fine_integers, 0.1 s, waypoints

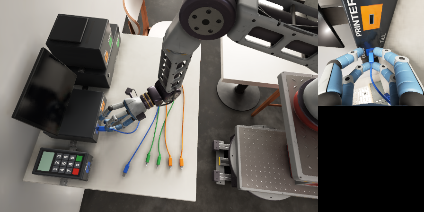R 895 79 46, 80 56 -21, -24 -2 -97, 20, tips 18 -23 147, 18 13 146, -18 8 146, -18 -8 146. Camera 712 311 759, 1 -41 -91, -99 -11 4
89525,7936,4554,-15609,9361,-6043,1953,1842,-2285,14692,1842,1267,14637,-1842,843,14579,-1842,-759,14554

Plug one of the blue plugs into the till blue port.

90202,7946,4436,-15715,8901,-6670,1972,1842,-2294,14691,1842,1300,14649,-1842,-4028,10217,-1842,4061,10209
